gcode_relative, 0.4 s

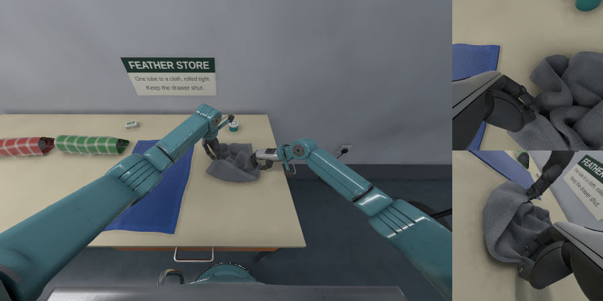R 531 -149 814, 5 6 -100, 56 83 8, 7, tips 17 41 119, 21 62 123, 4 65 123. L 559 37 851, -34 -40 -85, -56 -64 53, 0, tips 14 -47 121, 25 -50 123, 4 -55 124. Base. Head 0 49. Camera 142 0 1372, 66 0 -75, 0 -100 0

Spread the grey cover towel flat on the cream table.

T1 G91 G1 X1.9 Y3.8 Z-1.1 A0.0 B0.0 C0.0 S23.8
T1 M100 (thumb) -1.7 -13.5 3.7
T1 M100 (index) 1.2 8.7 2.8
T1 M100 (middle) 0.0 3.4 1.4
